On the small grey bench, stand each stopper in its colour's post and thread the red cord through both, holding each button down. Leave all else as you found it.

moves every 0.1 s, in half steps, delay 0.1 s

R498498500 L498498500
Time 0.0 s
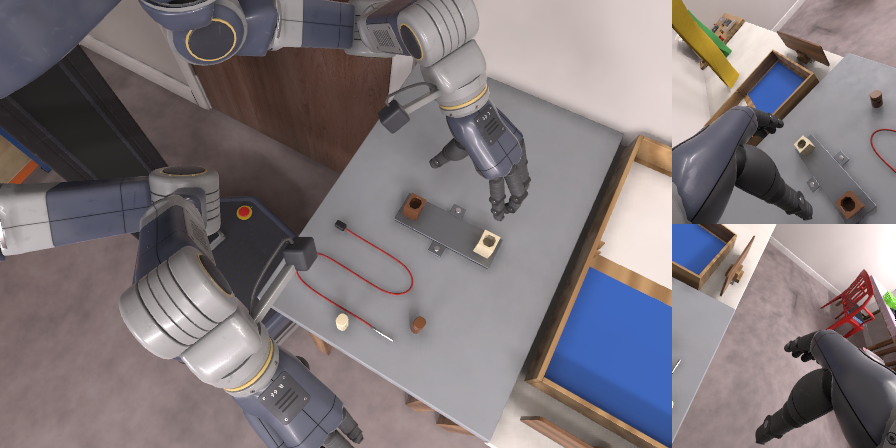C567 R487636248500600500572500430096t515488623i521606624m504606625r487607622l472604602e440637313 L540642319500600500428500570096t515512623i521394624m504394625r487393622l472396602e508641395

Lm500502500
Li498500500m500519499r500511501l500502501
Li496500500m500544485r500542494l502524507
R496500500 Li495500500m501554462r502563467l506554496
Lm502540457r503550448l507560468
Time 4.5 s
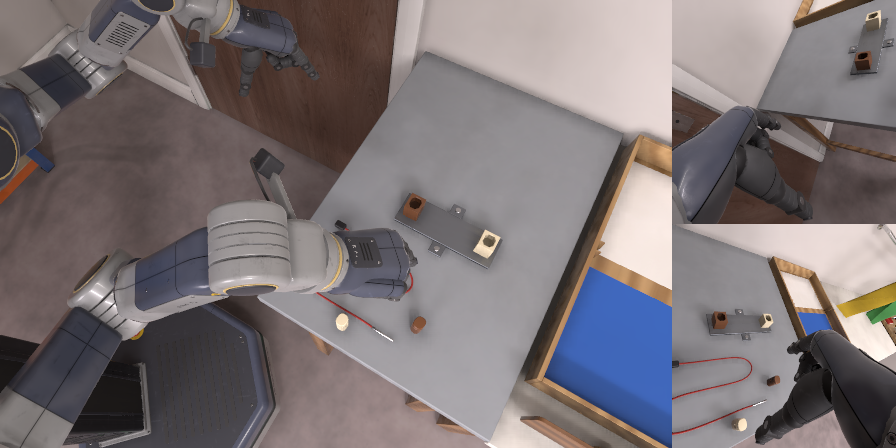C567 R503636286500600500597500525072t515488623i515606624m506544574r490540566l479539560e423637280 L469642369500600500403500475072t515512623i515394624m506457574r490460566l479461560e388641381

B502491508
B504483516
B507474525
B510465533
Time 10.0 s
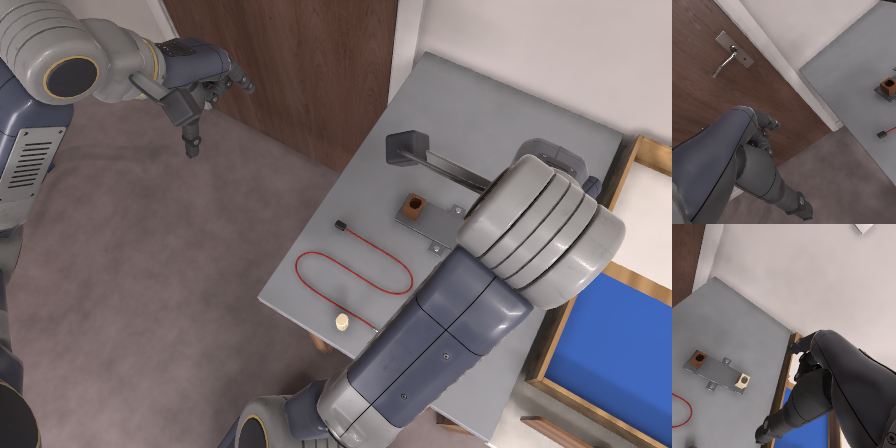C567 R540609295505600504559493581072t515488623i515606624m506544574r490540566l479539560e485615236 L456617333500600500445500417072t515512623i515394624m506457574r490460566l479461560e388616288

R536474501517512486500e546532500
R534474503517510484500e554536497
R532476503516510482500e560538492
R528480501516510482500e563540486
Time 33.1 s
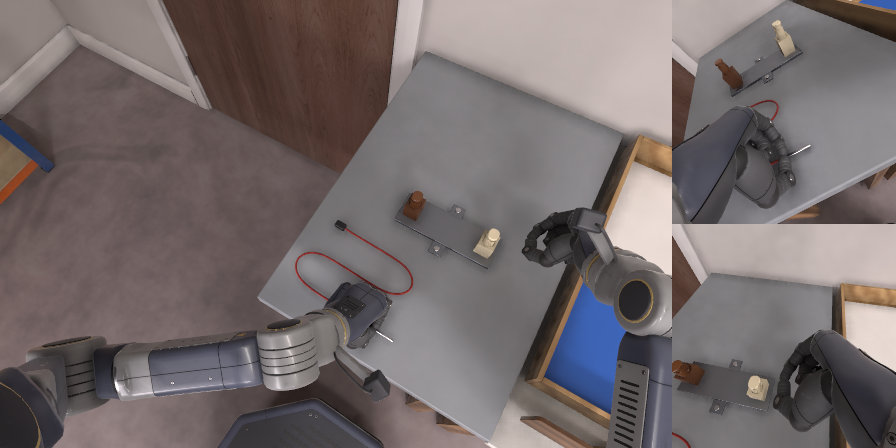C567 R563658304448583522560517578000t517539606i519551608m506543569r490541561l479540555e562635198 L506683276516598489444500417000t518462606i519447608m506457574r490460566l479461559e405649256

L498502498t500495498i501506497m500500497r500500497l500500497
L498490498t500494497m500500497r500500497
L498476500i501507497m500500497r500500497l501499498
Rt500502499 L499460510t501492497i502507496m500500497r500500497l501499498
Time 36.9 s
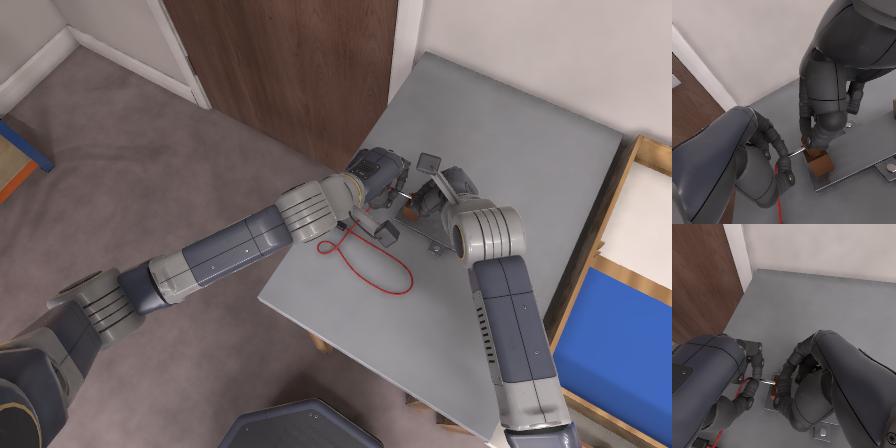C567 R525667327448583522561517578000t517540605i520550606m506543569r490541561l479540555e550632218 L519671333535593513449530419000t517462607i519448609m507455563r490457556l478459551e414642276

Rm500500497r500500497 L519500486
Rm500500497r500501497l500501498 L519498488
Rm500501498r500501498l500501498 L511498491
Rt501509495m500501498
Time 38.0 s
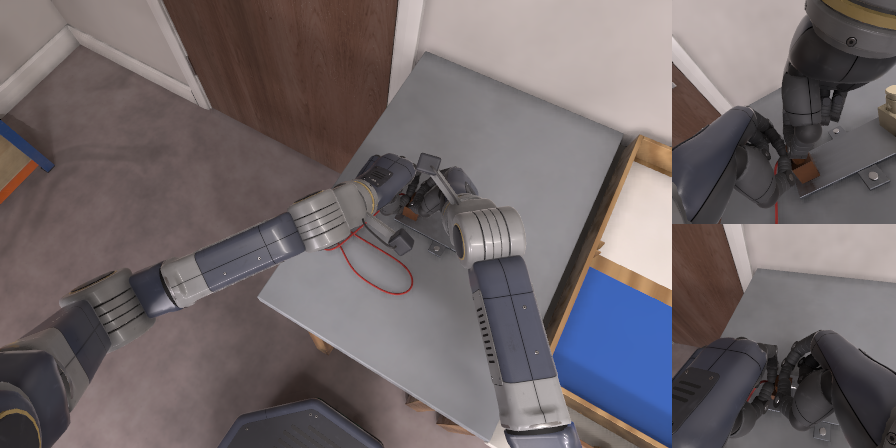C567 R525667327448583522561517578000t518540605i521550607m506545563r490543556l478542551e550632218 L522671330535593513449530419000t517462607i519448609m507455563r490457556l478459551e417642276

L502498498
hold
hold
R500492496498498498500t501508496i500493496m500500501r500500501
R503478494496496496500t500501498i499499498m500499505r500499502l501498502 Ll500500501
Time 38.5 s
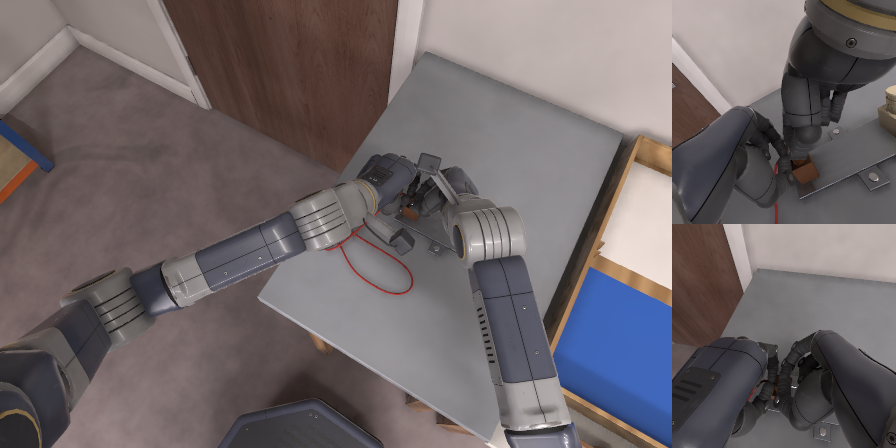C567 R525667327448583522561517578000t518540605i521550607m506545563r490543556l478542551e550632218 L523671330535593513449530419000t517462607i519448609m507455563r490457556l478459551e418642276

R508482495491494491500t500494501i498508500m500499509r500499505l501498506 Lt501498498i501502497m500501503r500501502
R510490495488490483500t500492502i498512501m500501507r500498505l501498507 Lt500502499i499496499m500501504r500502506l501502505
R509496493486488477500m500500502 Lt500505500i499491499m500501506r500502508l501503505
R509498493484486475500t500497500i499505501m500500502r500500502 L498498498t500499500i500501500m500501509r500501507l501502507
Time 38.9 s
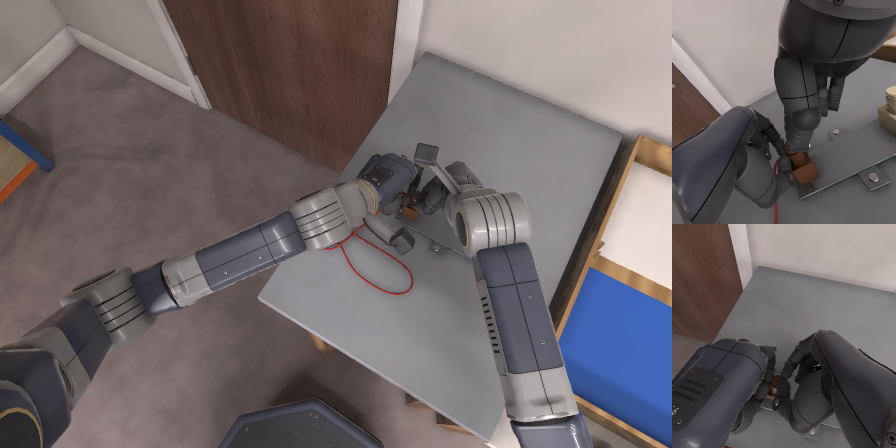C567 R527665326454587515558517580000t517536606i519557607m506544571r490542561l479539557e551629221 L523671330535593513449530419000t518462606i519447608m507456566r490459559l478459553e418642276

R509498493484486477500t500499499m500499503r500500502l500500502e505464530 L494484501500500498500t500496499i501506499m500500505r500500503l500500503e493492511
R507500493486488479500r500500502l500500501 L492472503497500494500t501493498i502510498m500500499r500499498l500499499
R502514496491492485500r500500502 L496474504493502489500t501494497i501506497r500500497l501499497
R496528500493496493500r500500502 L500482502488506481500i501505498m500500497r500500497
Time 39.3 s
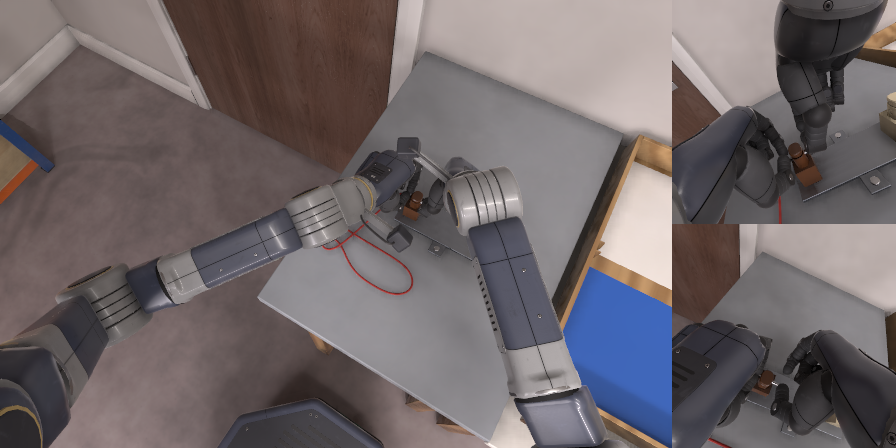C567 R530665325469595500553517583005t517533606i518562608m506544573r490541564l479539560e552623226 L522668330536592512450531419000t518460605i520449607m507456572r490459564l478461558e416641277

R496530500 L502488500486506475500t501494497i501505497m500500497r500500497l501499498
R496524500r500499501 L504488500485506471500i501506496m500500497l500500498
R498514498r500499501 L506490497486504475500t500498500i499502499m500500497r500500497l500500498
L508492495488504481500t500499500i499501499m500500497r500499497l500499498
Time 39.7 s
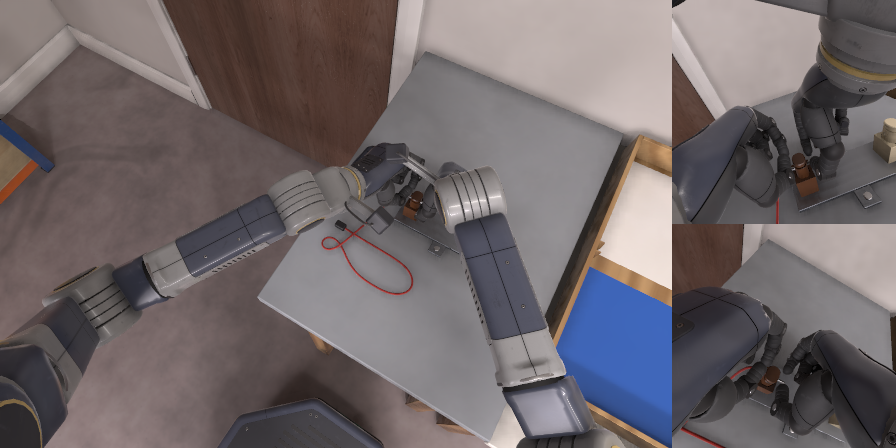C567 R529670325472596496552518583005t517533606i518562608m506544574r490541565l479539560e550623228 L523665331550587503451531418000t518460605i521449607m507456568r490459561l479460555e412641276

L517498488493502489500m500499499r500499499l500499499
L521504486i500502499m500500501l500500501
L515506487i500502499m500500502r500500501
R500498498 L505502493m500500502r500500501
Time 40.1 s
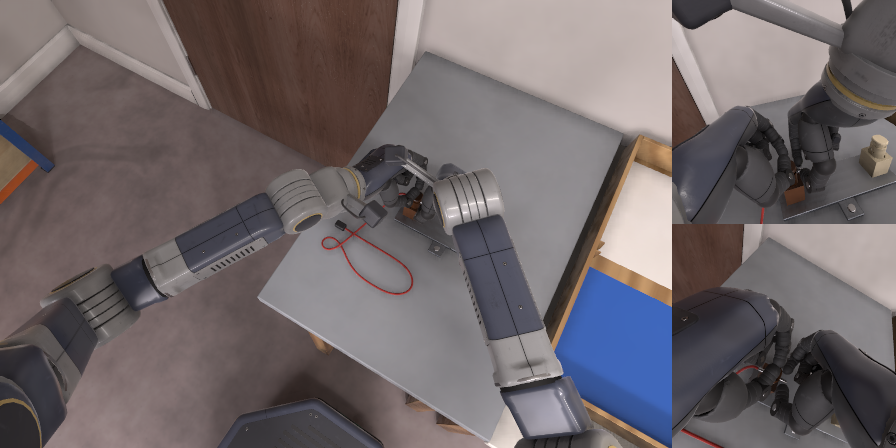C567 R529672325472596497552518583005t517532606i518562608m506544574r490540566l479539560e550623228 L527664329560580496454531417000t518460606i519449607m507456565r490458559l479459553e413641276

Lr500500501
Rt500504500i500496500
Rt500505500i500495500 Ll500500501
hold
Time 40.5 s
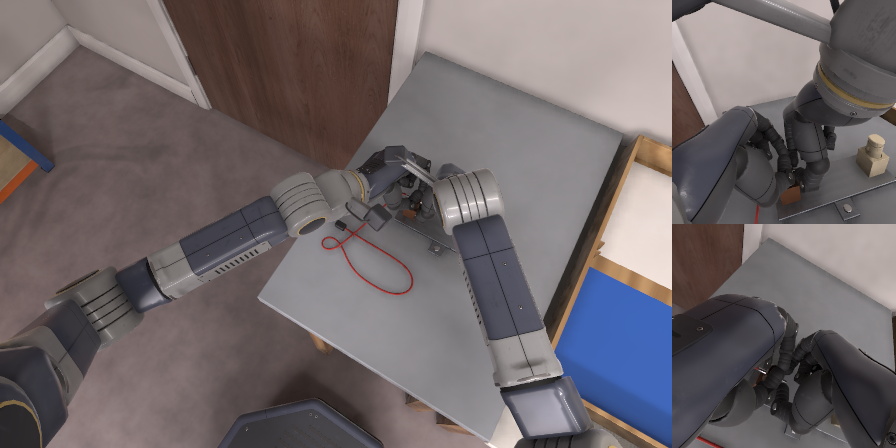C567 R529672325472596497552518583002t517534606i518560608m506544574r490540566l479539560e550623228 L528664328560580496454531417000t518460606i519449607m507456567r490458560l478460554e413642276

Ri500495500
Ri500495500
Rt500501500i501495500 Ll501500500
Rt500502500i500496499
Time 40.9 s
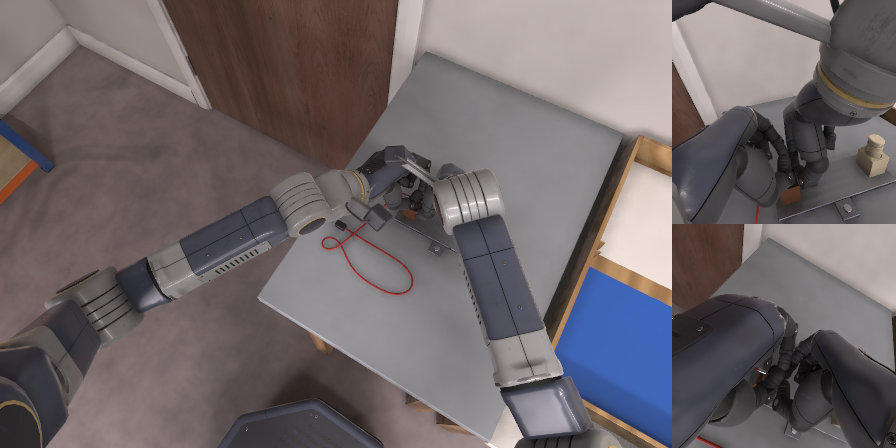C567 R529672325472596497552518583000t517537606i519555608m507544574r490540566l479539560e550623228 L528664328560580496454531417000t518460606i519449607m507456567r490458560l478460555e413642276

Rt500499500i500499499
Rt501503498i501497498r500500499l500500499
Rm500500498r500500497l500500498
Ri501496498m500500497l500500497 Lt500499499
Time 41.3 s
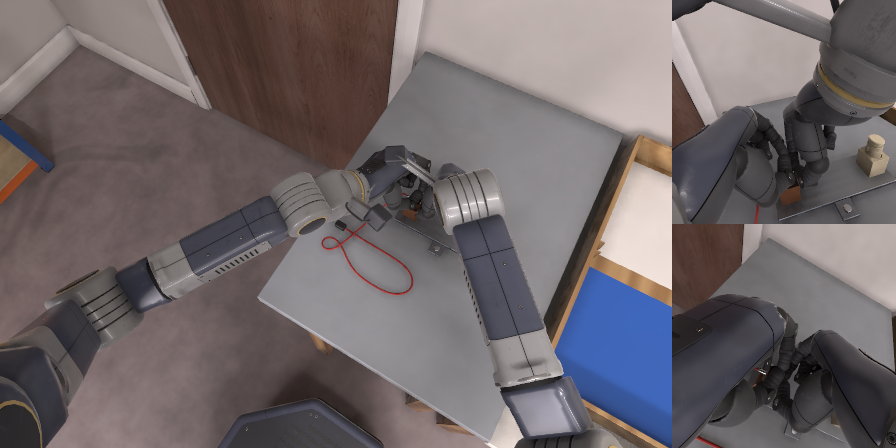C567 R529672325472596497552518583000t517537606i519553608m507544574r490540566l479539559e550623228 L528664328560580496454531417000t518460606i519449607m507456567r490458560l479460555e413642276

Rt500503498m500500497r500500497 L500504498
Rt500504498i500496498m500500497l501501498 L500510498
Rt500505498i500495498m500500497r500501498l501501498 L500514496
R502498496t501506497i501495497m500500497r500501498 L500514496
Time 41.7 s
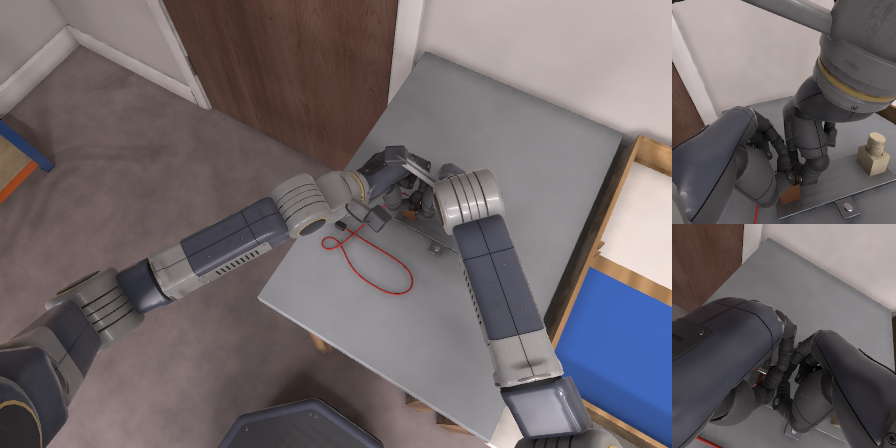C567 R529672325472596497552518583000t518538606i519552608m507544570r490540562l479540556e550623228 L528666328560580496454531417000t518460605i519449607m507456567r490458560l479460555e414642275

R513500491t501507497i501494497m500500497r500501498l500501498 L500510498
R525500486t501508496i502493496r500501498 Lt500498500i501503499m500500501r500500501
R530500481m500501498r499501498l500501498 Lt500495498i501506497m499500500r499500500
R532498477t501509495i501492495m500501498r499501498 Lt501493497i502508495m500500498r500500498l500499498
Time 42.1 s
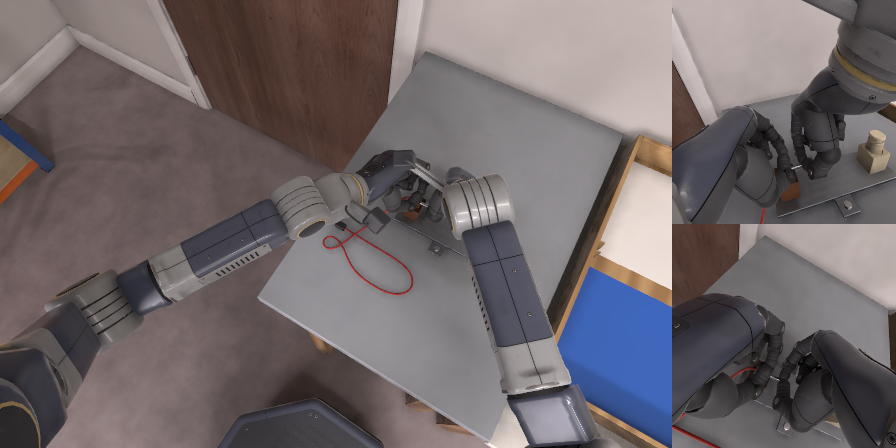C567 R533672323472596497552518583000t518539606i521552608m507544566r490541560l479541554e551624226 L528666328560580496454531417000t518460604i519449607m507456568r490458560l479460555e414642275

R533494465500498498500i499490493m500501498r500501498l500500498 Lt500493497m500500497
R534486453502498498500e530516457 Li501507495m500500497r500499497l500499498
R526478437504500500500m500500498r500501498l500500499e531522443 Lt500498499i501503498m500500497r500499497l500499498
R517470424504500500500t503508496i502491494l500501499e524528435 Lt500496498i501505497m500499498
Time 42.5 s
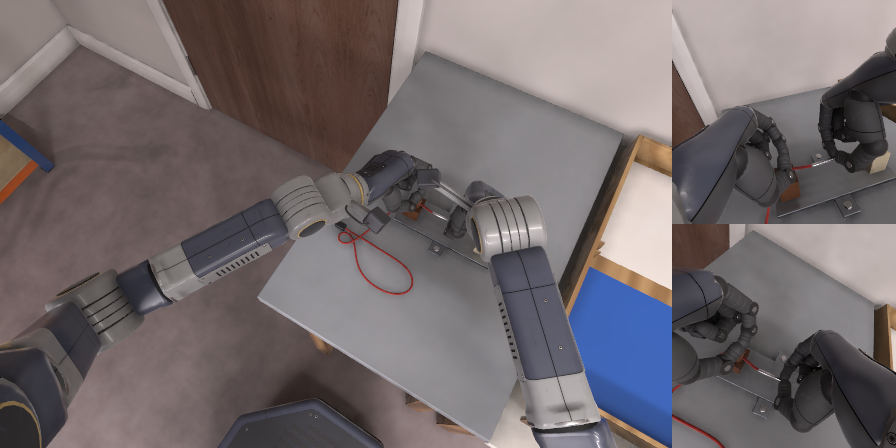C567 R540670315473596498552516584000t516539606i519552608m507545564r490543557l478541552e556627218 L528666328560580496454531417000t519459605i522449607m507456564r490458558l478459553e414642275

R512466418502500498500t503509496e518528434 Lt499500500i497500500m500499497r500499498l500499498
R512466416502500498500e512526435 Lt499501500m500499500r499500500l500501500
R512468416502500498500e508526433 Lt499497498i499503498m500500502r500500501l501501501
R512468418504500498500t503509495e502524436 Lt500495497i501506496m500500502r500500501
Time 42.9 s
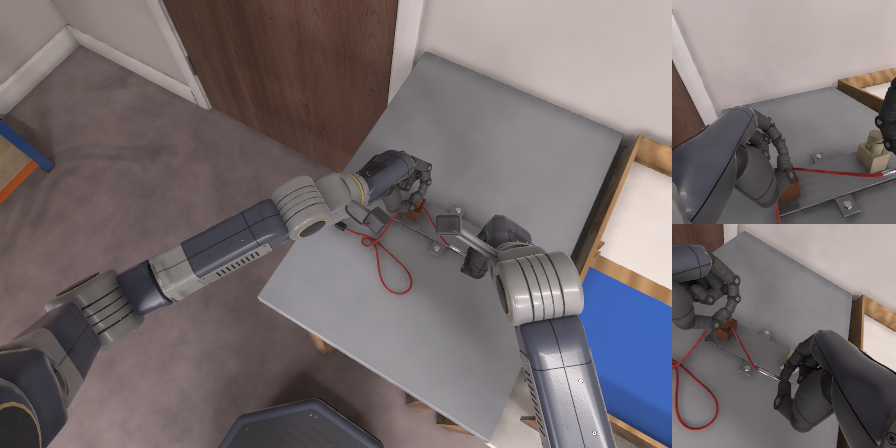C567 R543662297475597501553513584000t517539606i519552608m507545563r490543556l478542551e560634203 L528667328560580496454531417000t518460604i520448607m507455562r490457556l478458551e414642275

R512466418502498498500 L500506498
R512466418502498498500 Lm500500499r500500499l500499499
R510468419502500498500
R511470423502500498500 Li499505497
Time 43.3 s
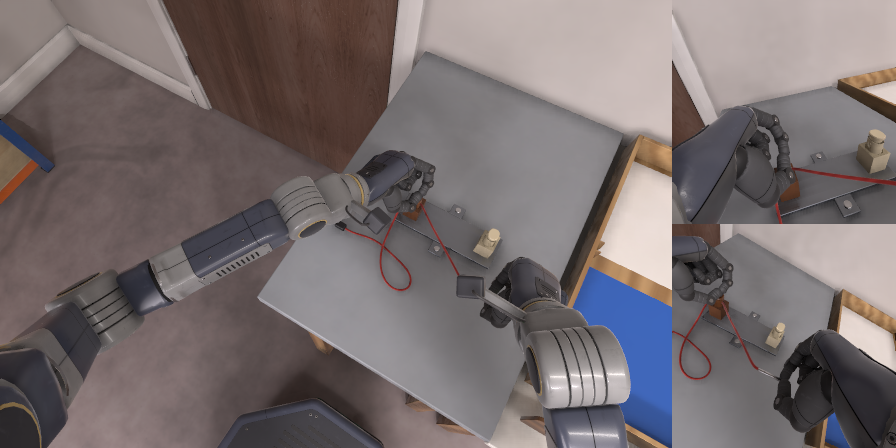C567 R546655279476597504553509585000t517539606i519552608m507545563r490543556l478542551e560639188 L528667328560580496454531417000t519459604i522449606m507455563r490457556l478458551e414642275

R510476439502500498500 Lt500496497
R506484461 L500502498i499504497
R504496502 L498486498t499500499i499501499m500501502r500501502l500501501
R504504540t503508496i502492495e525480530 L498468498504500500500t499507501i498493501m500500506r500502506l501502505e495494507
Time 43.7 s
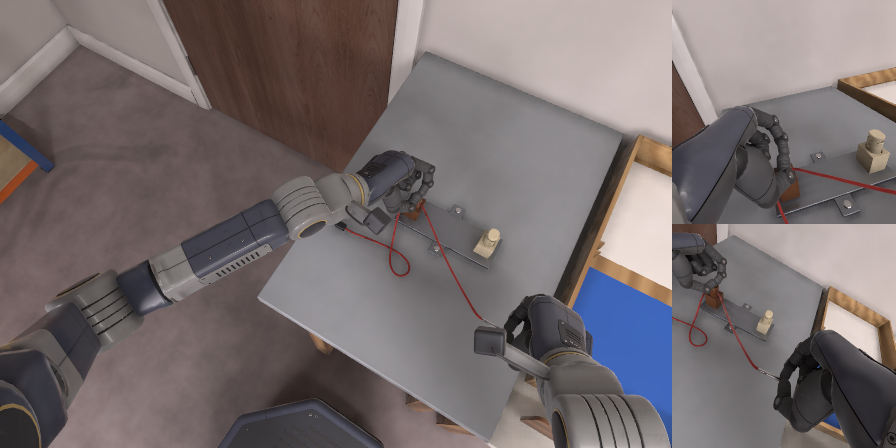C567 R548651269478597506553507585000t517539606i519552608m507545563r490543556l478542551e556643179 L528667328560580496454531417000t519459603i522449606m507455563r490457556l478458551e414642275

R504510566t502505498i501494497e531474547 L501466488514498501500t499512503i498486503m500501510l501503506e503510486
R503514578i500495497e524474558 L504470474524494502500t499510503m500501508l501502506e514530455
R502514580t502506497i500494496e518474561 L505474465530492501500t500505502i499494501m500501505r500500502
R504512582t502507496i501493495e514472561 L507476465532490501500t500500501i498499500r500500502l500500502
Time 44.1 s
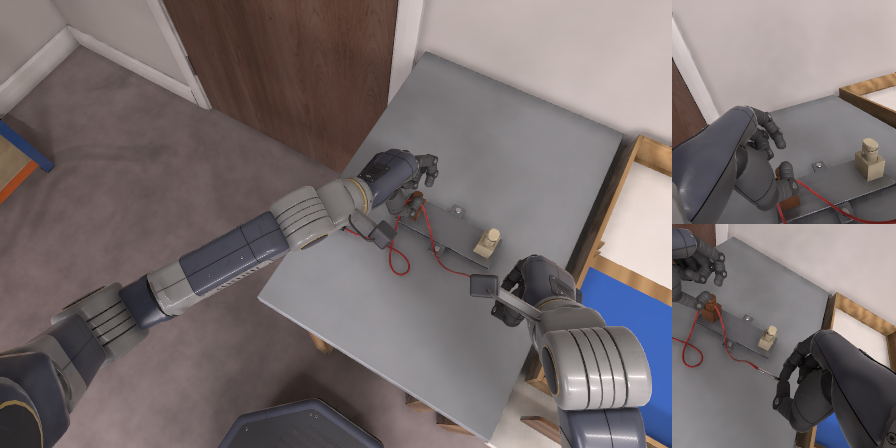C567 R549653284478597504553508585000t518538607i519552609m507545563r490543556l478542551e561638188 L528660325559580508455541420009t517470606i520436608m507457573r490460562l479461558e415645271

R504514582t502508496i501492495e508472562 L509478465532490501500t500499500i498501500r500500502l500500502
R503514580t502509495i502492494e503472558 L509478465532490501500t500499500i499501500r500500502
R504510564t502510494i502491494 L507478465532490503500t500499500i500501500r500500502
R502506544 L507480465532492503500
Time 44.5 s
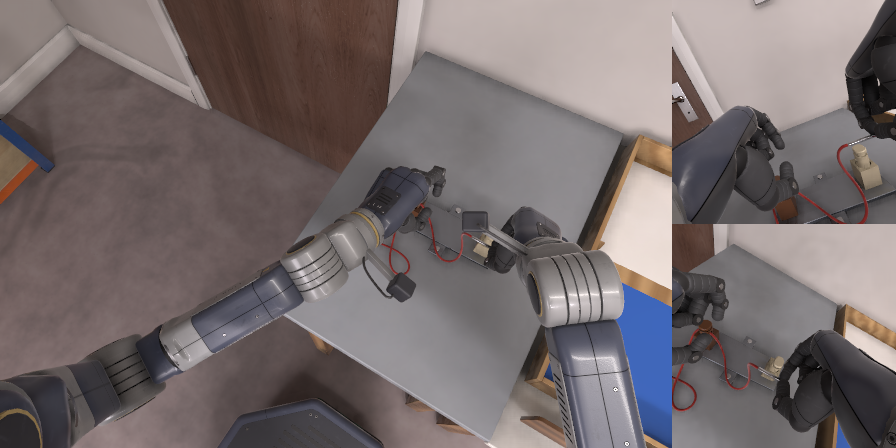C567 R550656299478597504553508585000t518538607i519552608m507545563r490543556l478542551e563631202 L530655319557577528460556428008t517470606i518436608m507457574r490460564l479461560e420652255

R500502522 L517486466526494502500t500499500i500501500
Rt502508496i502492495 L529494469518496500500
R500500500t501505497i501495496 L534500475t500499500i500501500
Ri501496497 L533500483504498500500
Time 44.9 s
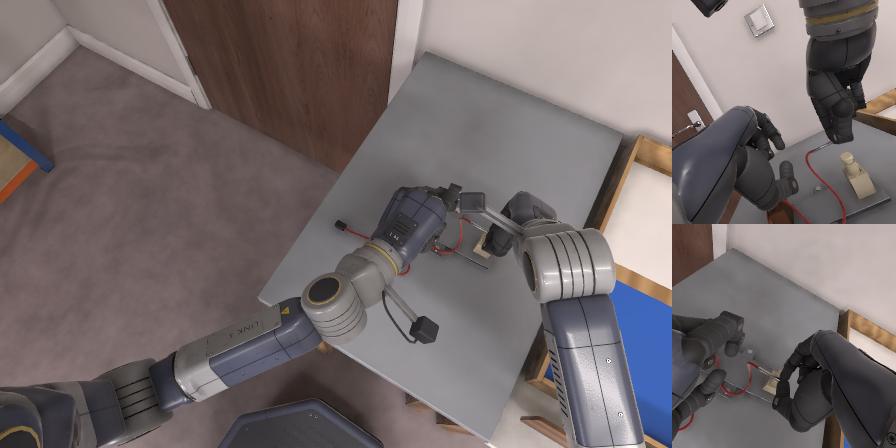C567 R550657306478597505553508585000t518538607i519552608m507545563r490543556l478542551e563629207 L534652313554571545462568438006t517469606i518437608m507457574r490460566l479461560e424654248

L519500490
Rm500500501
L498498498
hold
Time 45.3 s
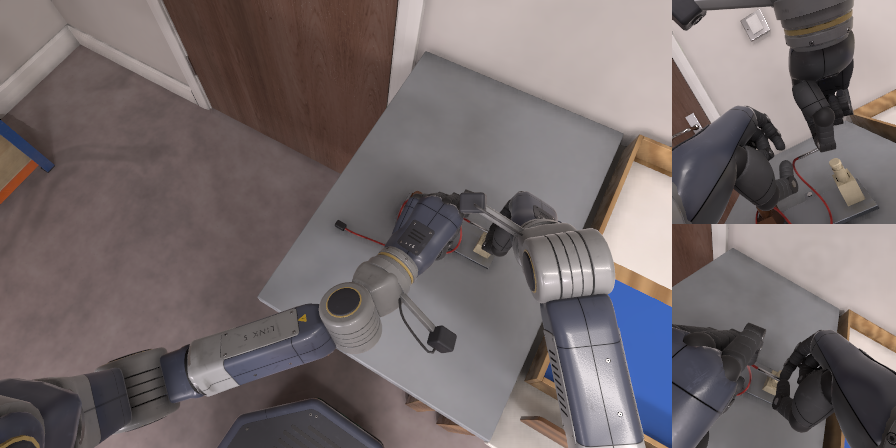C567 R550657306478597505553508585000t518538606i519552608m507545563r490543556l478542551e563629207 L538652311554570547463570439006t517468607i518438608m507457574r490460566l479461560e426653252

hold
hold
L498500500
L496500500
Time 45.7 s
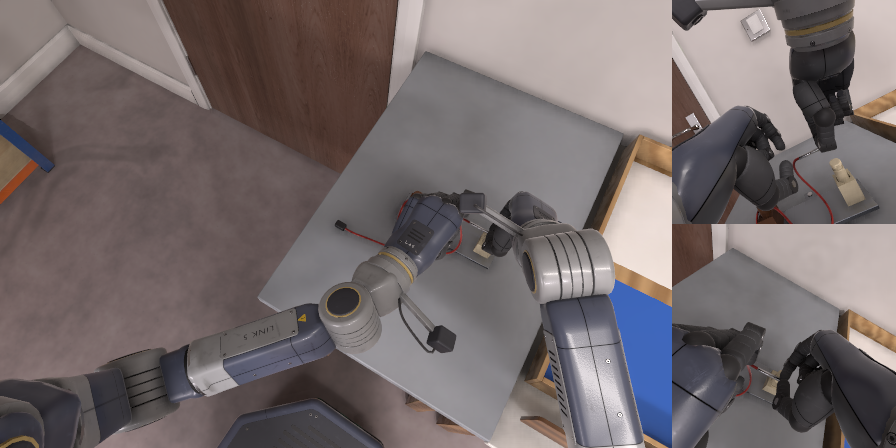C567 R550657306478597505553508585000t518538606i519552608m507545564r490543556l478542551e563629207 L538652311554570547463570439006t517468607i518438608m507457574r490460566l479461560e426653252

hold
hold
hold
hold
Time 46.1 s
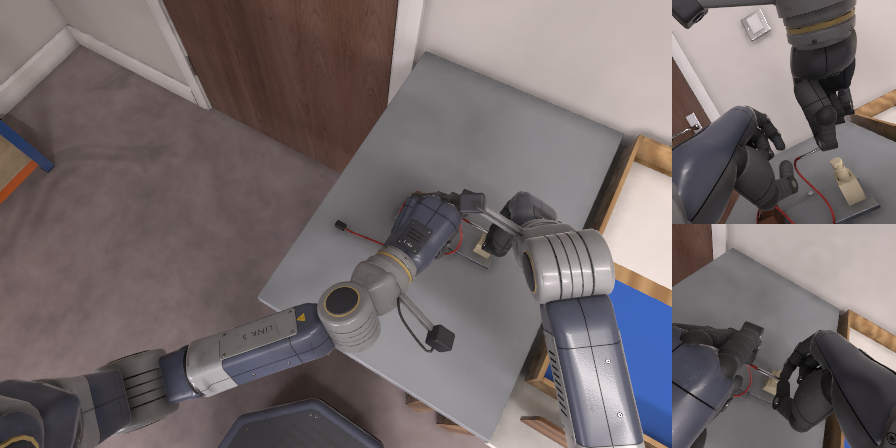C567 R550657306478597505553508585000t518539606i519552608m507545564r490543556l478542551e563629207 L538653311554570547463570439006t517468607i518438608m507457574r490460566l479461560e426653251

hold
L510504497
L520510496500502502500
L520512498
L516510500
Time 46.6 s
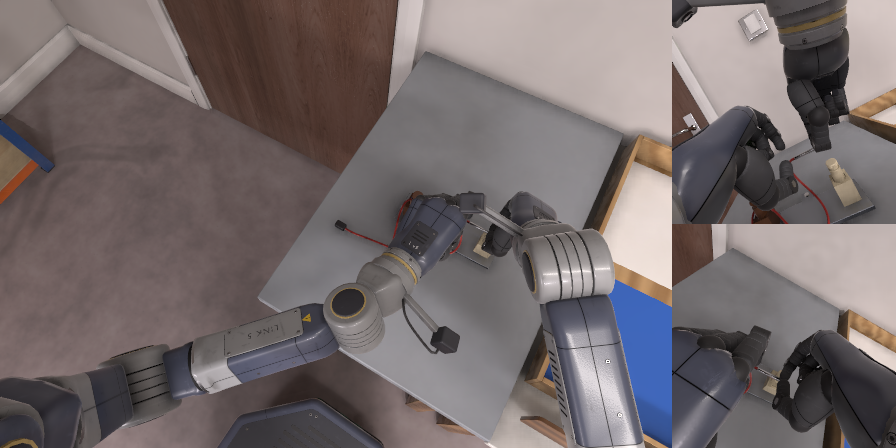C567 R550657306478597505553508585000t518538606i519552608m507545564r490543556l478542551e563629207 L540654310554570546462569439006t517468607i518438608m507457574r490460566l479461560e427653254

L512510503
L508508503
L504504502
hold
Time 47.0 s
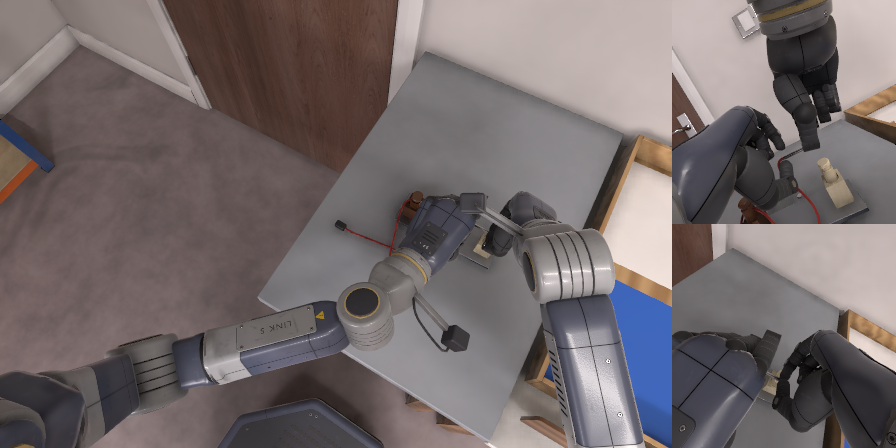C567 R550657306478597505553508585000t518538606i519552608m507545564r490543556l478542551e563629207 L544656311554571546462569439006t517468607i518438608m507457574r490460566l479461560e429652257

hold
Lt500497500i500505500
Lt500496500
Lt500496500i501506500
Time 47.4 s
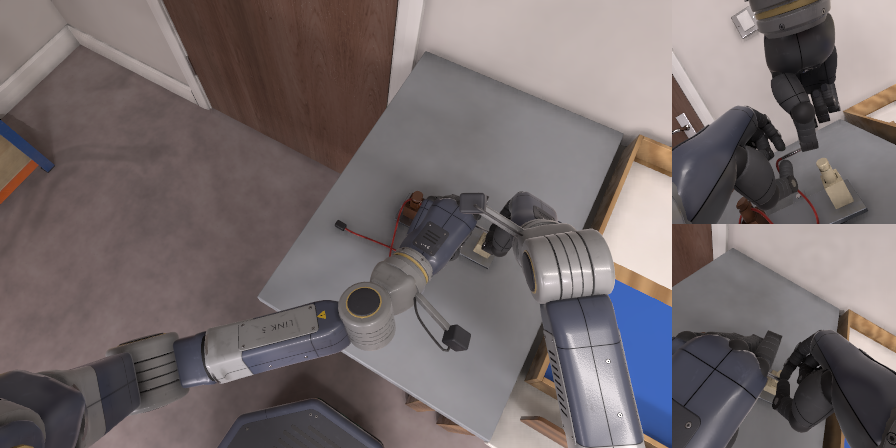C567 R550657306478597505553508585000t518538606i519552608m507545564r490543556l478542551e563629207 L544656311554571546462569439003t517467607i518440609m507457574r490460566l479461560e429652257

Li501506500
Lt500498500i501506500
Lt500498500i500505499
Lt500498500
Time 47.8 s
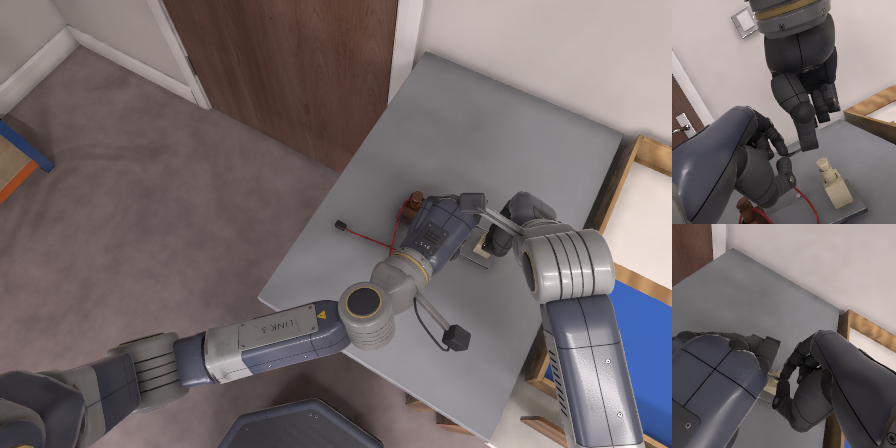C567 R550657306478597505553508585000t518538606i519552608m507545564r490543556l478542551e563629207 L544656311554571546462569439000t517463607i519447609m507457574r490460566l479461560e429652257

Lt500496499i500501499
Lt501498498i501504498l500500499
Lt501495496i502507495m500500497r500500497l500500497
Rt500503498i500496498 Lt501492494i502510493l501500497
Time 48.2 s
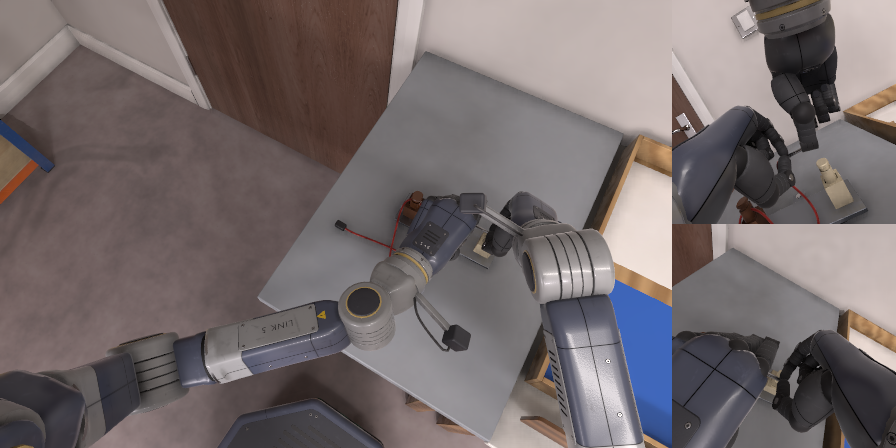C567 R550657306478597505553508585000t518538606i519552608m507545564r490543556l478542551e563629207 L544656311554571546462569439000t518462606i519448608m507457574r490460565l479461559e429652257

R500498498496498502500t500501499i500499499 Lm500500497r500500497
R500498500490498505500t500499500i500501500 Lt501491495m500500497r500500497l501499497
R500498500489500507500t500498500i500503500 Li501510494m500500497
R502498498489500507500t500501499i500499499m500499511r500497510l501497509 L496500500m500500497r500500497l500500498
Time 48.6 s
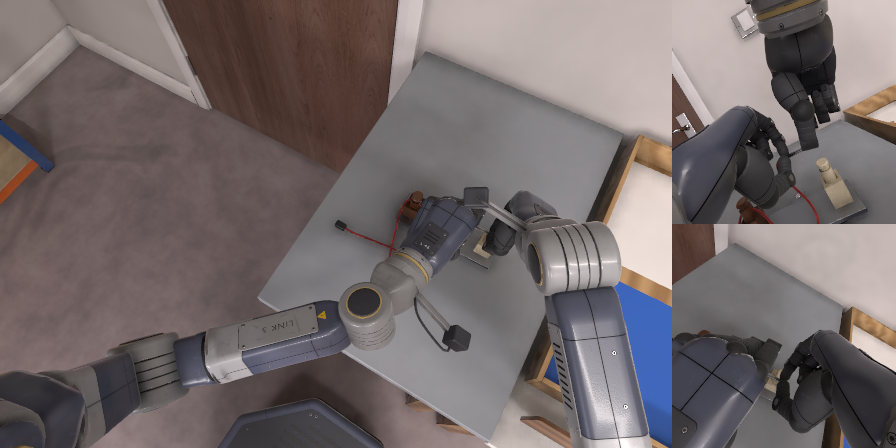C567 R550657306475597500552513584000t518537606i519553608m507545564r490543556l478542551e563628208 L544656311554571546462569439000t518462606i520448608m507457570r490460561l479461555e429652257

R513492491494500505500t500504498i501496498m500499509r500497509l501497508 L486504505m500500497r500500497l500500498
R525486486500502502500t500507497i501493497m500500503r500499503l501499503 L477506512498500502500
R523492490505504508500t500507497i501493497m500500497r500500497l501500498 L483510514492500505500m500500497r499499498l500499498
R514502497509506513500t501507497i501494496 L493510511487500507500e501492528
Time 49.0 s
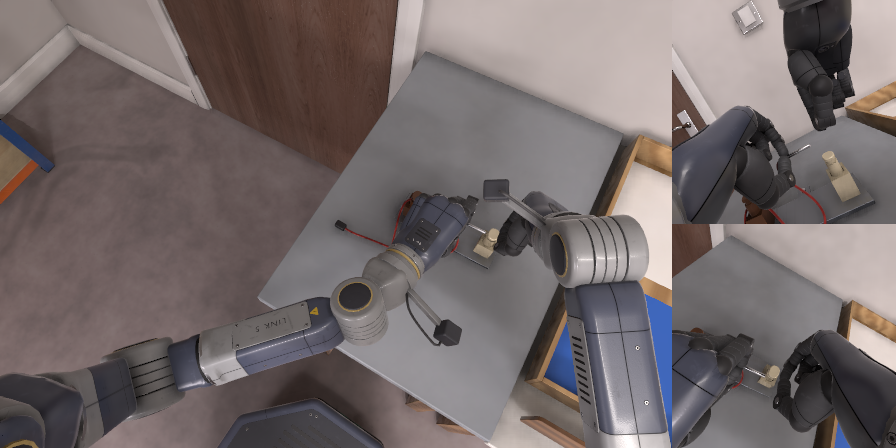C567 R554656304472596498552517583000t518539605i519551607m507544571r490540563l479539557e565626209 L541658313553572545461568438000t518462606i519449608m507457566r491460558l479460553e428652255

R510508503511510515500t501508496i501492495m500500497r500500497l500500498 L499512510483500512500
R509508505511510515500t501507497i501494497m500500497r500500497l500500498 L501512510483500512500m500499498r500499499l500499499
R508508503512508517500t500502499i500499499m500500497l500500498 L501512508483500510500
R508508501512508517500t500501500i499500500m500500497r500501498l500501498 L501512508483500510500
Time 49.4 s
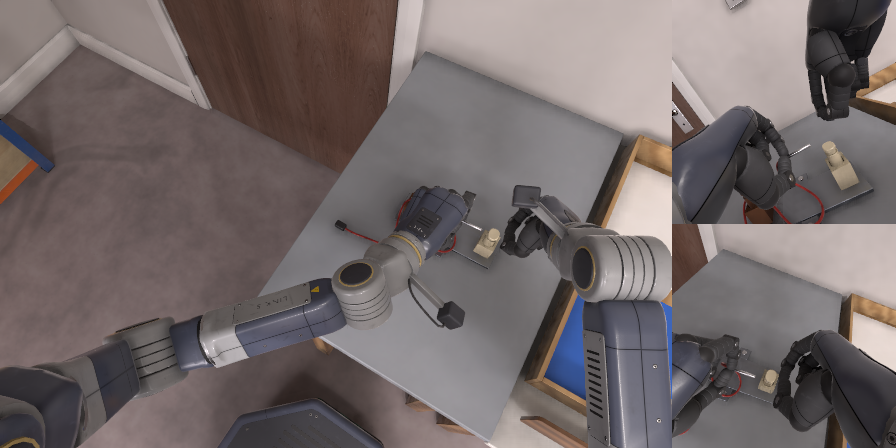C567 R556657305461592508555517581000t517540606i520550607m507544567r490540559l479539554e563630205 L541661315547581536456557430000t518462606i519449608m507456563r490458557l478459552e429650262

R508508503511510515500m500501499r500502499l500501499 L501512508483500512500m500499500r500499499l500499499
R506510503511510515500m500500501r500502501l500501500 L501512508481500512500
R501514506511508513500m500500502r500501502l500500501 L501512508481500510500
R491518509507506509500m500500502l500500502 L501514508483498510500
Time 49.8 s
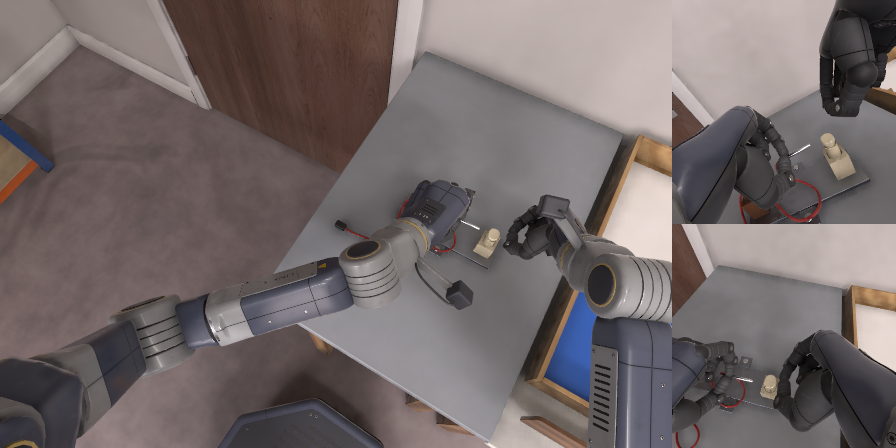C567 R557659307451585518559517579000t517539606i520551608m507544566r490542559l479540553e561634201 L541665317540588524452542423000t518462606i519449608m507455563r490458556l478458551e431647268

R483518512r500499501 L501516508485498509500
R481518510502500502500m500500501e496502504 L503518506489500507500
R486512505 L504520500492500505500
L505522493
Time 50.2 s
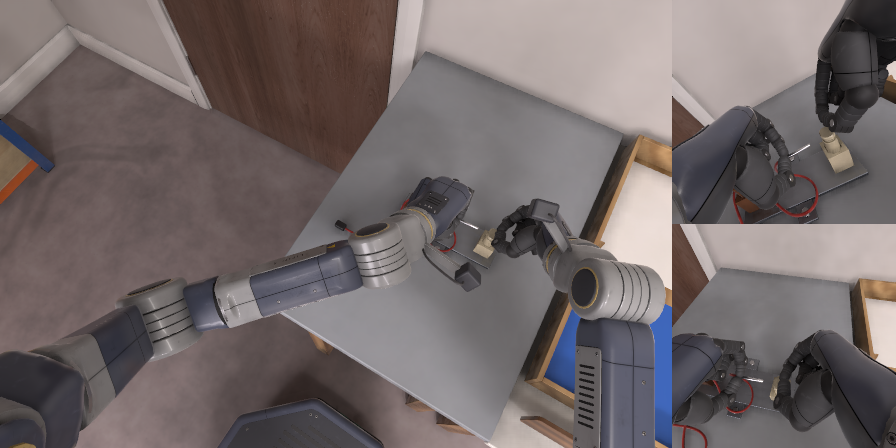C567 R554664309448583521560517578000t517539606i520551608m507544567r490541560l478540555e559636201 L542669318534593515450531419000t518462606i519449608m507455563r490457556l478458551e434644273

L504512496
L500504498
hold
hold
hold
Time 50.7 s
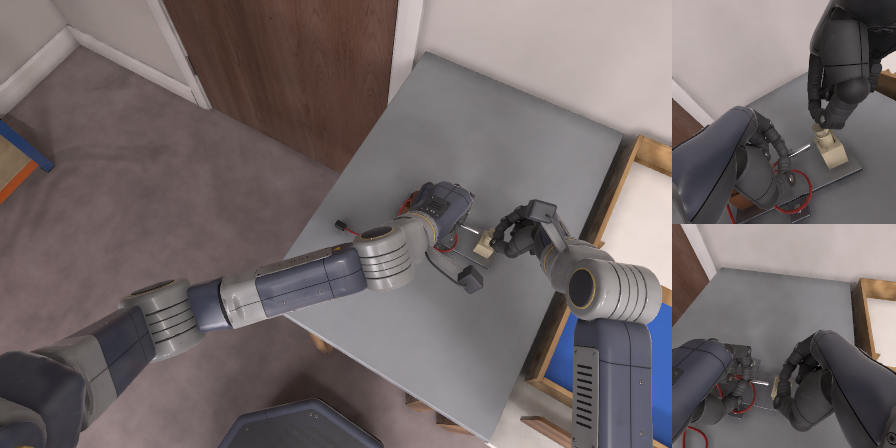C567 R554664309448583521560517578000t517539606i520551608m507544567r490541560l478540555e559636201 L542672318534593514450530419000t518462606i519449608m507455563r490457556l478458551e435644273

hold
hold
R498498500
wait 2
R498498498
L500498498
R498508498500502500500 L502498498502502502500
R498518498 L504496498502504502500
R498520498 L506496497502504502500
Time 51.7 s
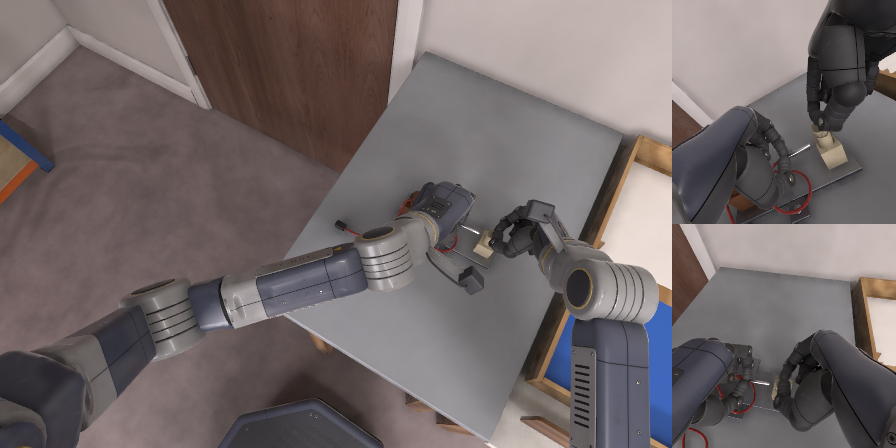C567 R554665309448583522560517578000t517539606i520551608m507544567r490541560l478540555e558636201 L543672317533593514449530419000t518462606i519449608m507455563r490457556l478458551e435644273

R500516498 L506496497502502502500
R500512496 L507496493502502502500
Rt500503498i500497499m500500501 L511498491
R498506498t501507496i501494497 L513500491
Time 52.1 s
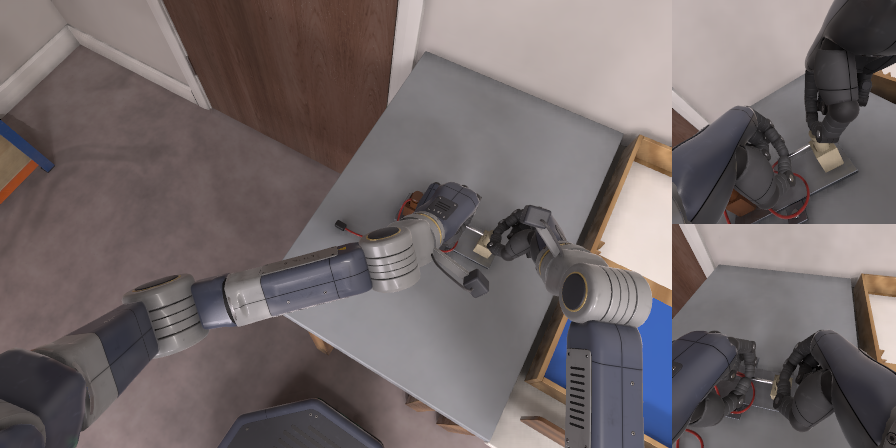C567 R554667309448583522560517578000t517539606i520551607m507544567r490541560l478540555e557637200 L545671317532593515447531421000t518462606i519449608m507455563r490457556l478458551e436643274

Rt501509495i501492496m500500498r499501498l500501498 L515500491
L517498488
Rt501509496m500500497r500501497 L519498486
Rm500500497l500501498 L519498486
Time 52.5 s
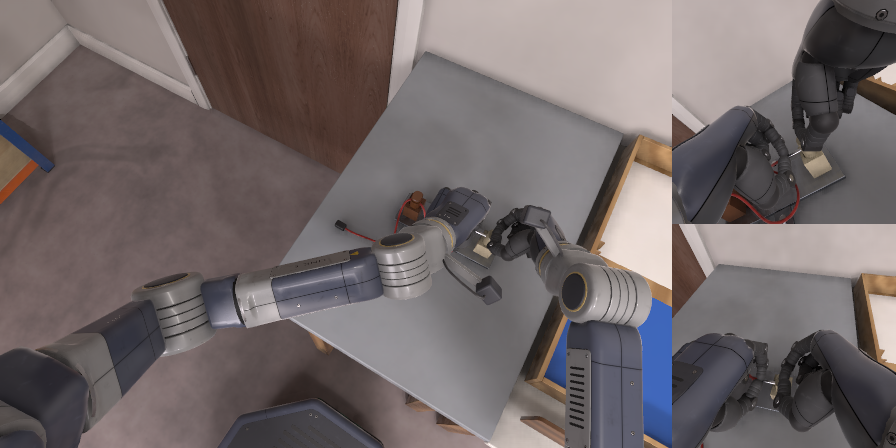C567 R554667309448583522560517578000t518540605i521549606m507544566r490542558l478541553e557637200 L548671314532593515447531421000t518462606i519449608m507455563r490457556l478458551e439643275

Rm500501498r500501498 L517498488e515490509
Rm500501498
L502500498
hold
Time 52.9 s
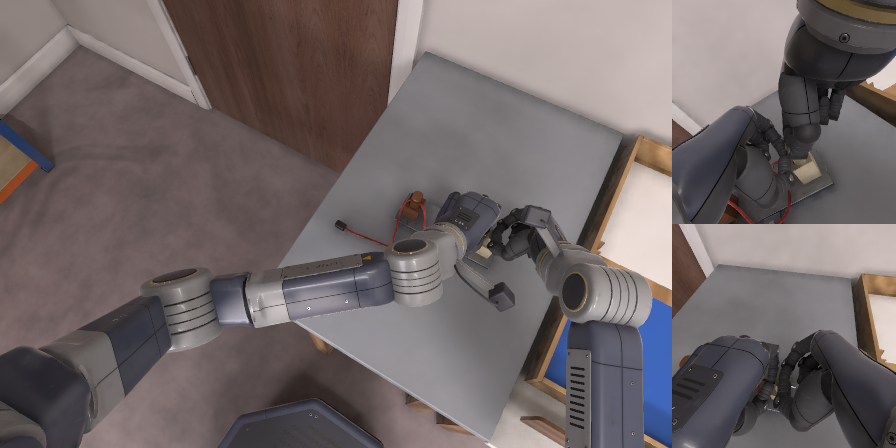C567 R554667309448583522560517578000t518540605i521549607m507545563r490543556l478542551e557637200 L551671313532593515447531421000t518462606i519449608m507455563r490457556l478458551e442641276

hold
R500490496498500498500
R502476496495498494500t501505497i500497497m500499503r500499502l501499501
R506480495491494489500t501498500i499505500m499499506r500497504l501498505 Lt501494497i501505496m500501502r500501502l500501501
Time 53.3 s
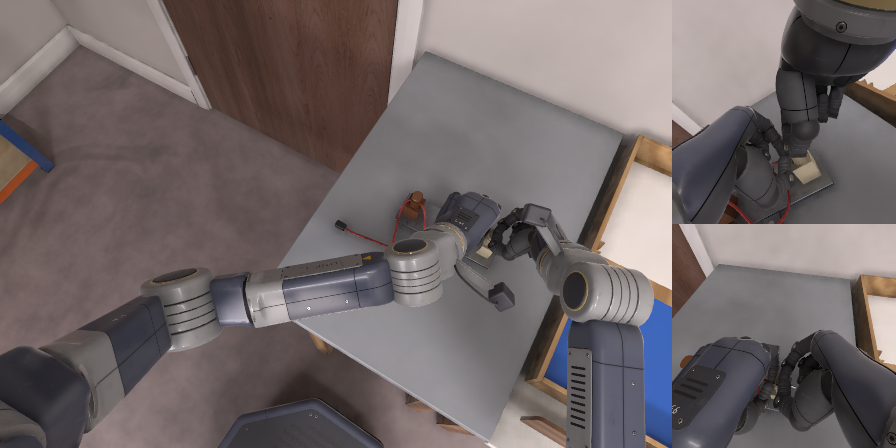C567 R554666309449583521560517578000t517540606i521550607m507545563r490543556l478542551e558637200 L551671313532593515447531421000t518462606i519449608m507455563r490457556l478458551e442641276

R508490495488490483500t500492502i498511501m499498508r500498508l501498507 Lt500500499i499497498m500501507r500502506l501502505
R510496495486488479500i498511501m500499508l500499503 Lt500505501i499491500m500501506l501503506
R510498495484486475500t499495501i498507501m500500506r500500504l500500502 L498496498t500499500i500502499m499500509r500501508l501502507
R507498493482486476500t500498499m500500502r500500502l500500502 L494484501t500495499i501507499m499500504r500500503l500500503
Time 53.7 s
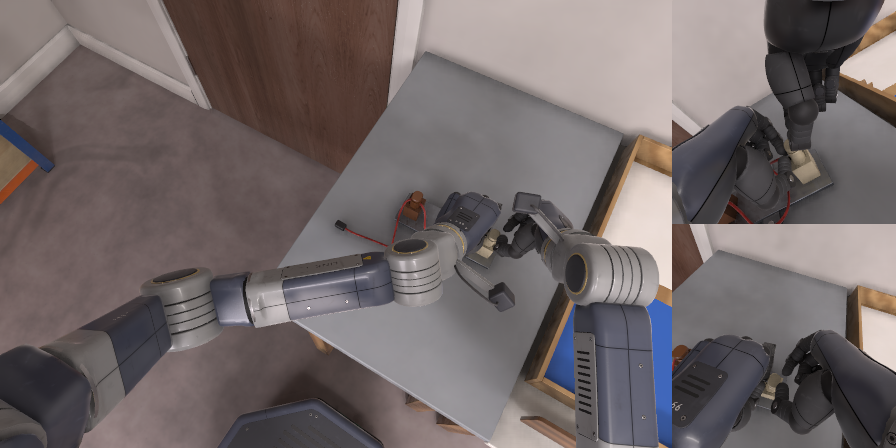C567 R557664308460591509556517581003t517533607i519561607m506543572r490540564l478540557e561633204 L551671312532593515447531421000t518464606i519443607m507456569r490460562l479461556e442641276

R506500495484488479500m500501501r500500502l500500502 L490474505498500498500t501493498i502509498m500500499r500499500l500499499
R502514498491492487500r500500501e507484515 L494476505495502490500t500499501i500501501m500500502r500500501l500500501
R496526500495496492500l501499501 L498484502490502483500t500497501
R494530501 L500488498486502479500m500500503
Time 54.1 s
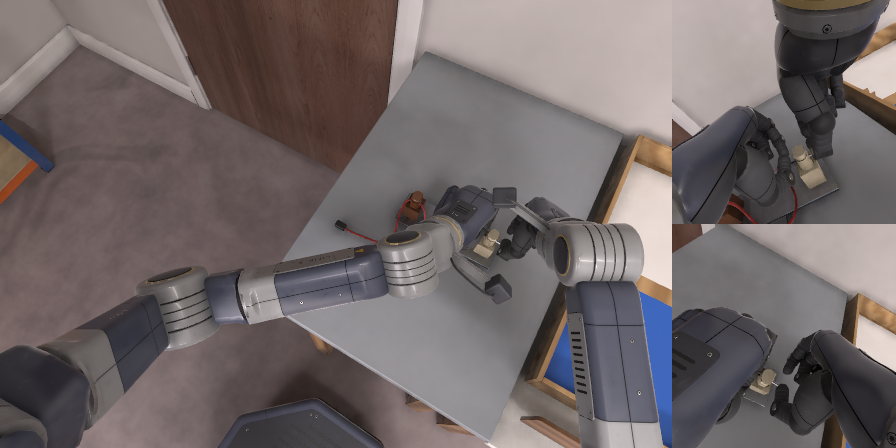C567 R558667307472596497552518583005t517532606i518562608m506544574r490540566l478540559e563628208 L551667313537592512448531420000t518461606i520449608m506457573r490460564l478461558e441641276

R494526501 L502490498486504477500t500498498i500503498
R496514500 L502490500486504475500t501498498m500500497r500500498l501500498
L502490500486504475500r500500497
L504494496488504479500m500500497r500500497l501500497
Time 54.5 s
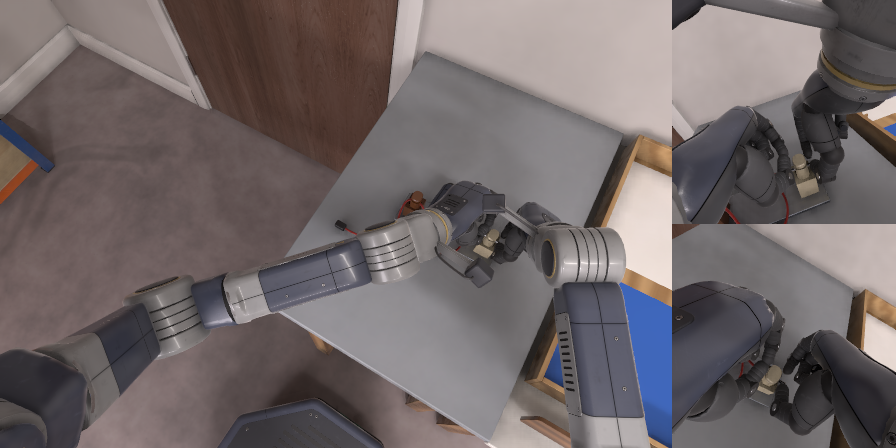C567 R558671307473596497552518584005t517532606i518562608m506544574r490540566l479539560e562629208 L552664313553585501452531418000t518460606i519449608m506457573r490460564l479461558e437644274

L507496493491502485500t500498499m500500497r500499498l500499498
L515500489r500499498
L519506486m500500498l500499499
L513504491
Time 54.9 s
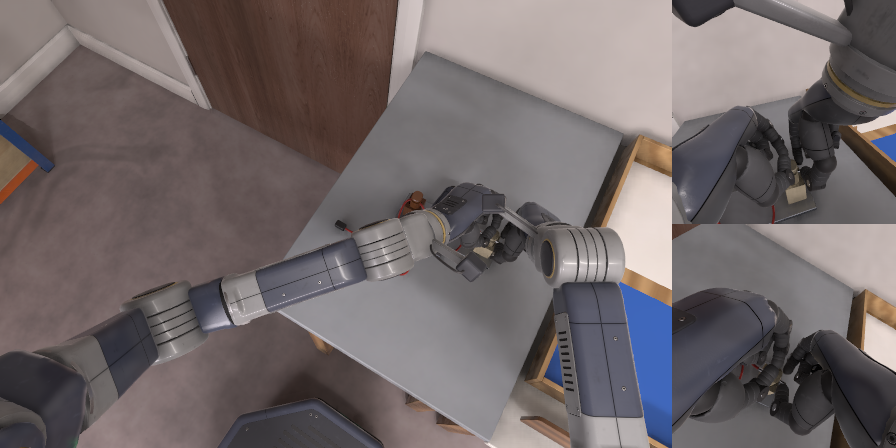C567 R558671307473596497552518584005t517532606i518562608m506544574r490540566l479539560e562629208 L555664311560580495453531417000t517460606i519449608m506457569r490459561l479460556e436645272

hold
hold
Rt500504500i500496500 Lt500499499i500502499
Ri501495500
Rt500504500i501495500
